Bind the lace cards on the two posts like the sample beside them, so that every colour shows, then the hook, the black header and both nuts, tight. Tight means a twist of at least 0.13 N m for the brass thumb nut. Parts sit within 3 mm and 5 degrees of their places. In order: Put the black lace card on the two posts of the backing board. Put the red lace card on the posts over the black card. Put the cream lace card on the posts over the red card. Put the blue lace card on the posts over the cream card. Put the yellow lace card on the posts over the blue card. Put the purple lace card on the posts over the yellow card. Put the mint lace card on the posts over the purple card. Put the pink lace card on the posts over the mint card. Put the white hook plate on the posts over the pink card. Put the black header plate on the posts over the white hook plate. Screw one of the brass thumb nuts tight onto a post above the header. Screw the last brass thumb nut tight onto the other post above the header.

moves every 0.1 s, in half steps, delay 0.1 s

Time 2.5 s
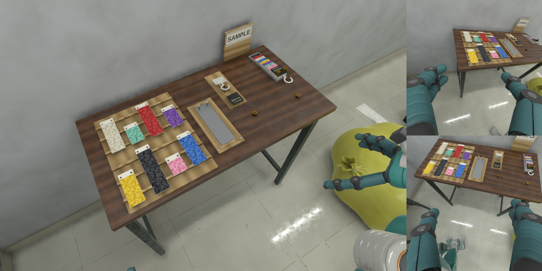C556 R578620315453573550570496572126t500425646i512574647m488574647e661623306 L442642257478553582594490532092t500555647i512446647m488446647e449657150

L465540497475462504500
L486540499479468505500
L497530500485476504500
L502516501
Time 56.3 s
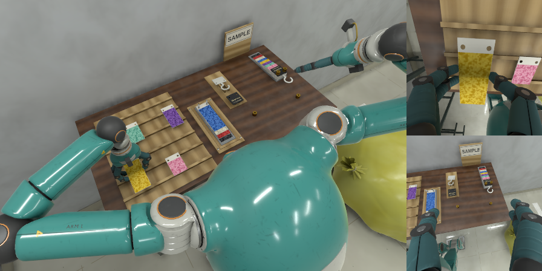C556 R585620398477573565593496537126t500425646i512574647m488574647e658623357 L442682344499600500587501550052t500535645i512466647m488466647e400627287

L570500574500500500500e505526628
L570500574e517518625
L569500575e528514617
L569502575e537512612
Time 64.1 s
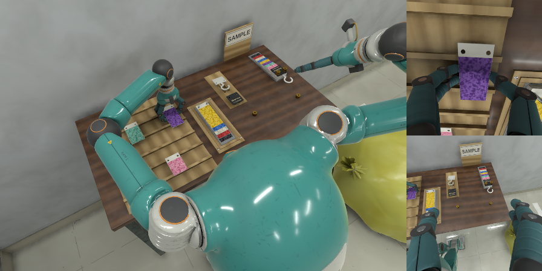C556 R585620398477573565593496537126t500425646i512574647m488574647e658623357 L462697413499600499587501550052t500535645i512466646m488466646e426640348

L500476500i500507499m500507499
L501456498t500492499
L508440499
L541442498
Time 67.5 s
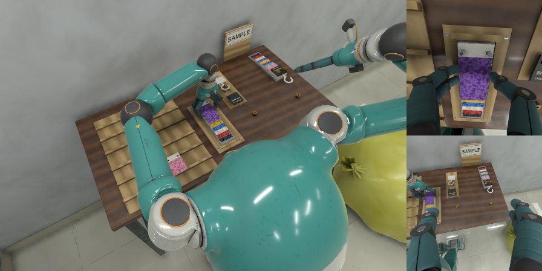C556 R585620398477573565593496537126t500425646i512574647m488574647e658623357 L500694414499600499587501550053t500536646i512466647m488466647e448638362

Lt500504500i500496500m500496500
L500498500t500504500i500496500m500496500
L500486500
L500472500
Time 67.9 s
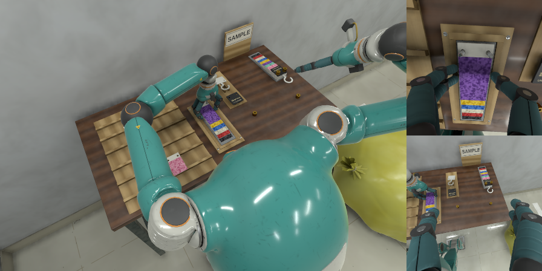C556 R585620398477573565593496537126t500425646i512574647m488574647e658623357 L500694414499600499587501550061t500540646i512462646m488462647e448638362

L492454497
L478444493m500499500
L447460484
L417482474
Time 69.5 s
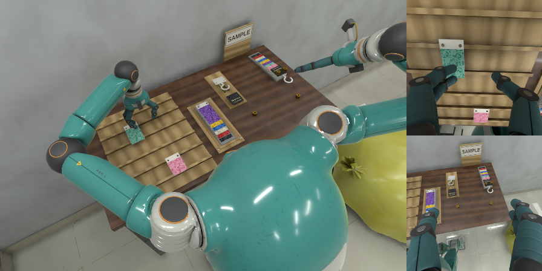C556 R585620398477573565593496538126t500425646i512574647m488574647e658623357 L433684394499600500588501548063t500541646i512461646m488460647e407634323

L453526486
L482532494
L497524498
hold
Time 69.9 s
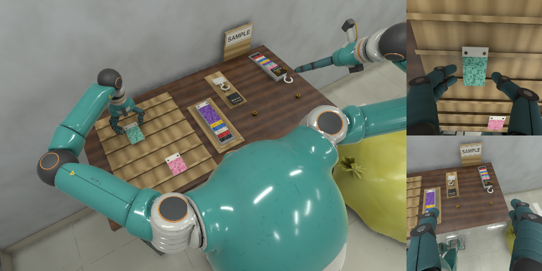C556 R585620398477573565593496537126t500425646i512574647m488574647e658623357 L424689391499600499588501548063t500541646i512461646m488460647e406636320

L502500501
hold
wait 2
L500510500
L502522501
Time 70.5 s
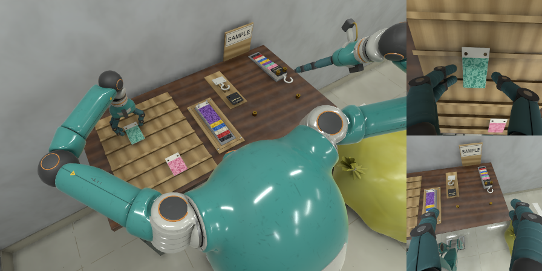C556 R585620398477573565593496537126t500425646i512574647m488574647e658623357 L424690391499600500588501548063t500541646i512461646m488460647e406637320

L502532501500498500500
L500534500
L498526499500498500500
L501516498
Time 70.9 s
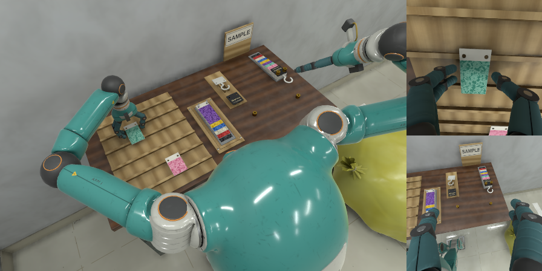C556 R585620398477573565593496537126t500425646i512574647m488574647e658623357 L424696392499600500587501549063t500541646i512461646m488460647e406640320

hold
L500502500
hold
hold
Lt500496500i500504500m500504500
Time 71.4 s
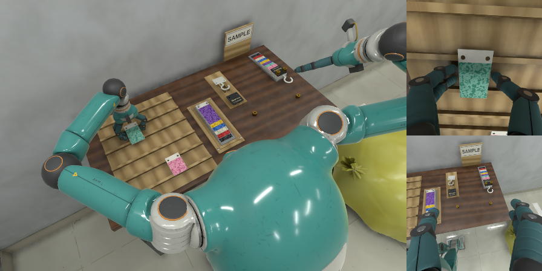C556 R585620398477573565593496537126t500425646i512574647m488574647e658623357 L424698392499600500587501549063t500541646i512461646m488460647e406640320

Lt500495500i500505500m500505500
L500498500t500495500i500505500m500505500
Lt500495500i500505500m500505500
Lt500495500i500505500m500505500
Lt500499500i500501500m500501500
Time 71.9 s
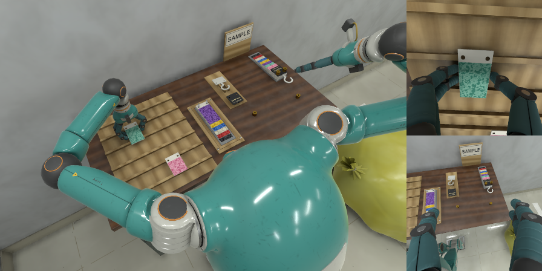C556 R585620398477573565593496537126t500425646i512574647m488574647e658623357 L424698392499600500587501549054t500536646i512465647m488465647e406640320

Lt500496499i500502500m500502500
Lt500492498i500505499m500505499
L500498500t500491498i500506499m500506499
L500490500i500507499
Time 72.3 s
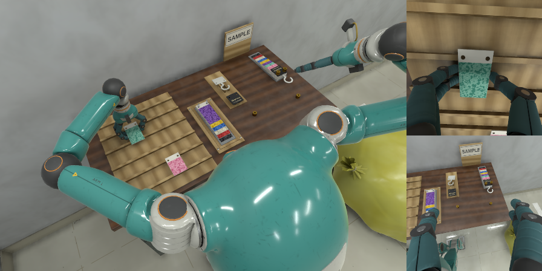C556 R585620398477573565593496537126t500425646i512574647m488574647e658623357 L424697392499600500587501549052t500535645i512466647m488466647e406640320

L500478500t500491499m500507499e500482500
L500458500i500507499
L506444502
L533442509
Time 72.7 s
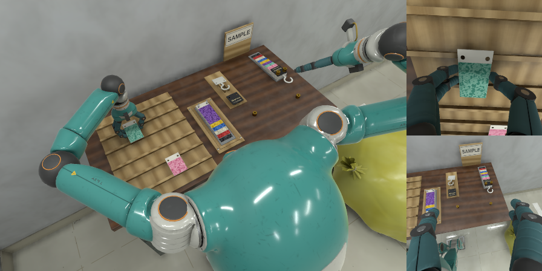C556 R585620398477573565593496537126t500425646i512574647m488574647e658623357 L424691391499600500587501549052t500534645i512466647m488466647e406635320

L561452518
L584472525
L593490526
L595498526
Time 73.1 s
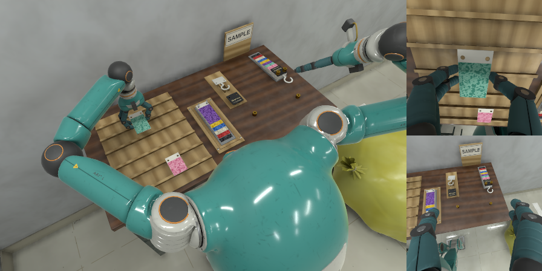C556 R586620398477573565593496537126t500425646i512574647m488574647e658623357 L439682395499600500587501549052t500534646i512466647m488466647e411633329

L595500526
L596500528
L596502528
L597500527
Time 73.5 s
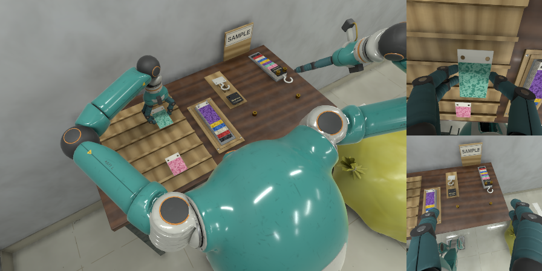C556 R585620398477573565593496537126t500425646i512574647m488574647e658623357 L460682401499600500587501549052t500534646i512466647m488466647e420633341

L595500526
L594498527
L594500527
L597500527
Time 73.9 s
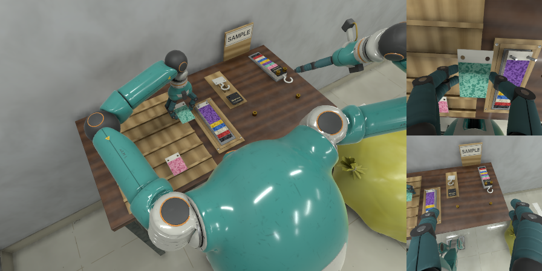C556 R585620398477573565593496537126t500425646i512574647m488574647e658623357 L481682406499600500587501549052t500534646i512466647m488466647e433633353

L593502526
L578506523
L558514516
L531518508
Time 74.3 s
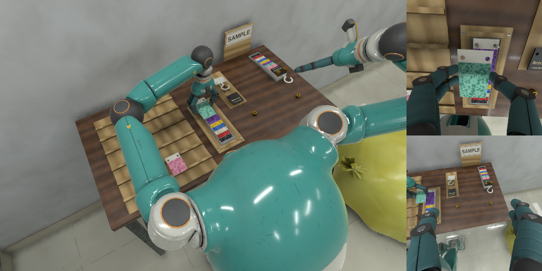C556 R586620398477573565593496537126t500425646i512574647m488574647e658623357 L500683411499600499587501549052t500534646i512466647m488466647e447633361

L509518502
L500512500
hold
hold
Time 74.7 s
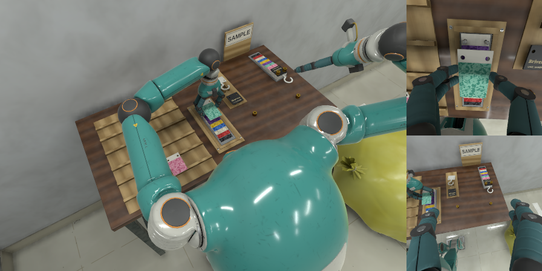C556 R585620398477573565593496537126t500425646i512574647m488574647e658623357 L502686411499600500587501549052t500534646i512466647m488466647e447634361

L492500511500498500500
L486502522
L485504524
L489506519
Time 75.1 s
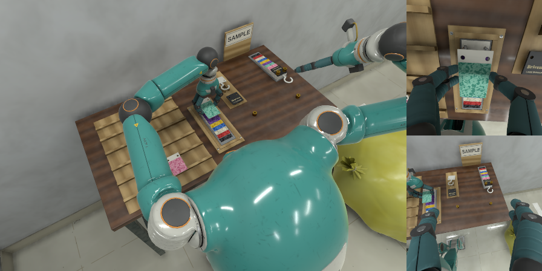C556 R585620398477573565593496537126t500425646i512574647m488574647e658623357 L500687415499600500586501550052t500534646i512466647m488466647e448634362

L494508511
L500510503
L500510500
L500512500
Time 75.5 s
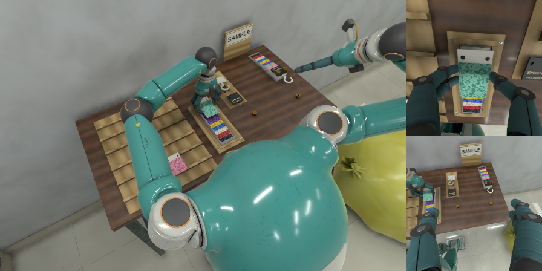C556 R585620398477573565593496537126t500425646i512574647m488574647e658623357 L499688416499600500587501550052t500534646i512466647m488466647e449635362

L500516500
L500518500
L500512500
hold
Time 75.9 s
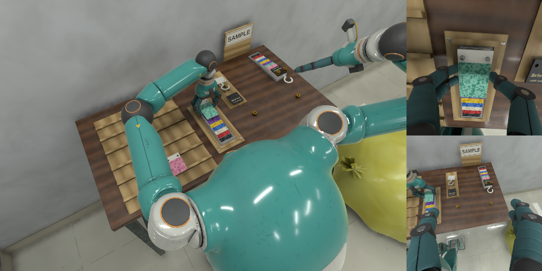C556 R585620398477573565593496537126t500425646i512574647m488574647e658623357 L499692416499600500587501550052t500534646i512466647m488466647e449637362

hold
L500508500t500494499i500506499m500506499
L500514500t500498500i500502500m500502500
L500514500t500501500i500499500m500499500
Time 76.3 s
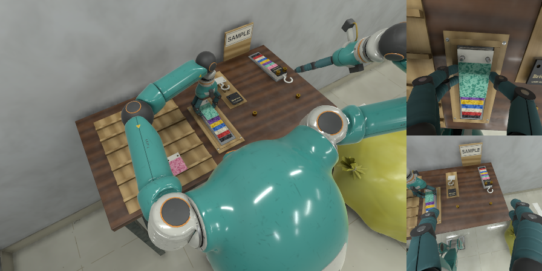C556 R585620398477573565593496537126t500425646i512574647m488574647e658623357 L499694416499600500587501550052t500535646i512466647m488466647e449638362

Lt500502500i500498500m500498500
Lt500503500i500496500m500496500
L500498500t500504500i500495500m500495500
L500488500t500504500i500496500m500496500
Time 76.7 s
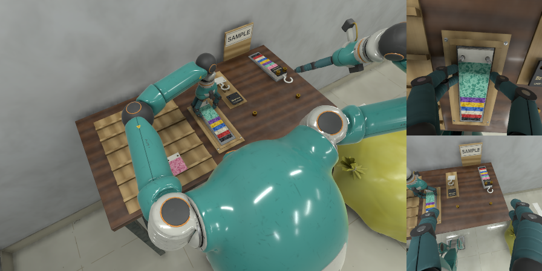C556 R585620398477573565593496537126t500425646i512574647m488574647e658623357 L499694416499600500587501550059t500538646i512462647m488462647e449638362

L498472499i500498500
L496454492
L491444478
L477460451
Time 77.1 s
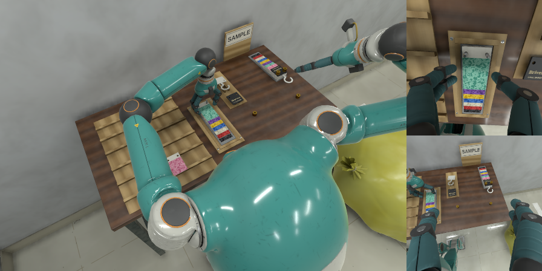C556 R586620398477573565593496537126t500425646i512574647m488574647e658623357 L498685414499600500586501550063t500541646i512460647m488460647e447634361

L464482421
L456496408497502500500
L456500405497502500500
L457500406
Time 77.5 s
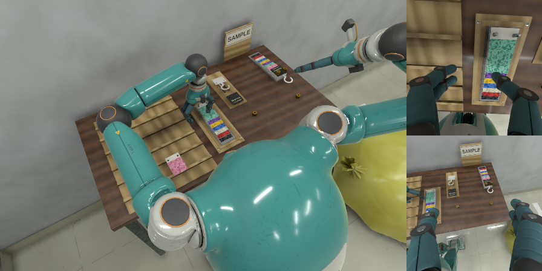C556 R585620398477573565593496538126t500425646i512574647m488574647e658623357 L489683396499600500587501549063t500541646i512460647m488460647e431633351

L457500406e432494437
L456500405
L456502405
L457500406498502499500
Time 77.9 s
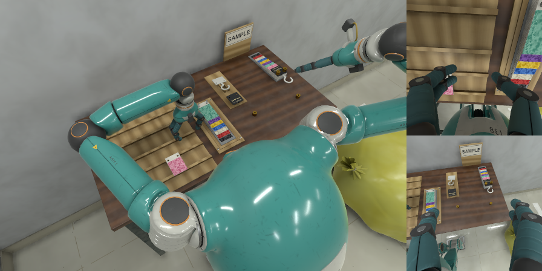C556 R585620398477573565593496538126t500425646i512574647m488574647e658623357 L479683375499600500587501549063t500541646i512460647m488460647e416632337

L457502406
L461508414
L468516429
L481528459
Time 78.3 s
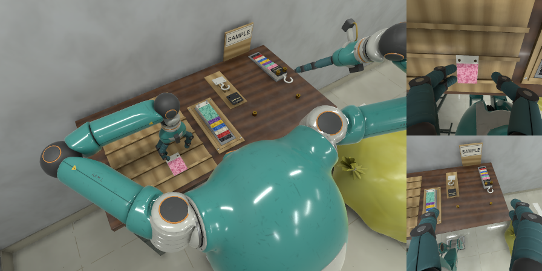C556 R585620398477573565593496538126t500425646i512574647m488574647e658623357 L470685357499600500587501549063t500541646i512460647m488460647e406633320

L493534485499502502500
L500524497
L500508500
hold
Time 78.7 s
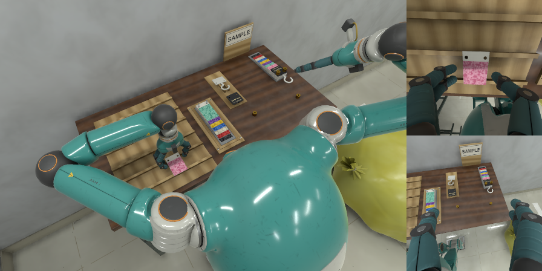C556 R585620398477573565593496537126t500425646i512574647m488574647e658623357 L470690355499600500588501548063t500541646i512460647m488460647e405635319

hold
L502512501
L502524501500498500500
L502532501
L503532500500498500500
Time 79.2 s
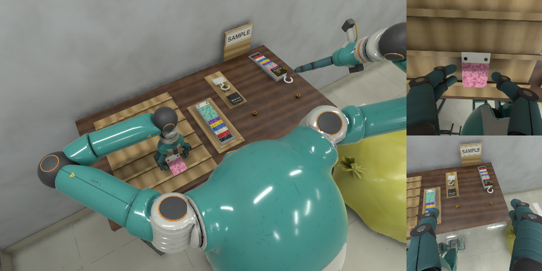C556 R585620398477573565593496537126t500425646i512574647m488574647e658623357 L470694355499600500587501549063t500541646i512460647m488460647e405638319

L503526500
L500516500
hold
hold
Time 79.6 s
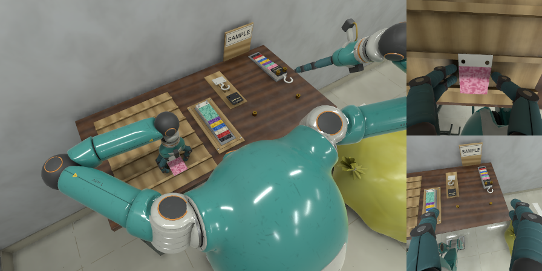C556 R585620398477573565593496537126t500425646i512574647m488574647e658623357 L470698355499600499587501549064t500541646i512460647m488460647e405641319

Lt500496500i500504500m500504500
Lt500495500i500505500m500505500
Lt500495500i500505500m500505500
Lt500495500i500505500m500505500
L500500500t500495500i500505500m500505500
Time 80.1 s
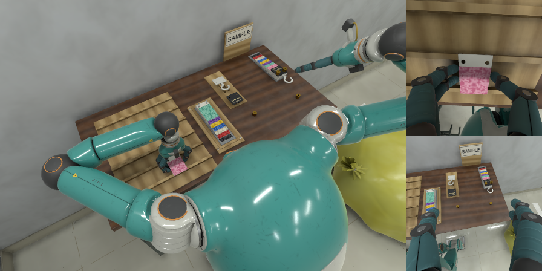C556 R586620398477573565593496537126t500425646i512574647m488574647e658623357 L470698355499600500587501549056t500537646i512465647m488464647e405641319

Lt500499500i500501500m500501500
Lt500496499i500502499m500502499
Lt500492498i500505499m500505499
Lt500491498i500506499m500506499
Li500506499
